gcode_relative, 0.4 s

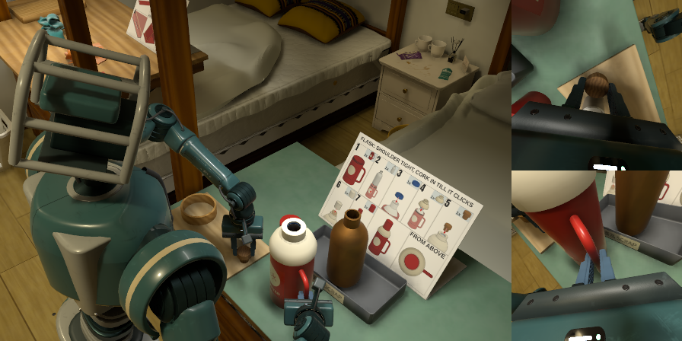R 405 -185 108, 57 64 -51, 75 -67 0, 12. L 412 74 49, 1 -1 -100, -73 68 -1, 39. Base. Camera -194 -727 1156, 49 60 -63, 77 -63 0

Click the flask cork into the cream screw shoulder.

T1 G91 G1 X0.0 Y0.0 Z0.0 A0.0 B0.0 C0.0 S0.0
T2 G91 G1 X-0.2 Y1.2 Z25.0 A0.0 B0.0 C0.0 S29.5
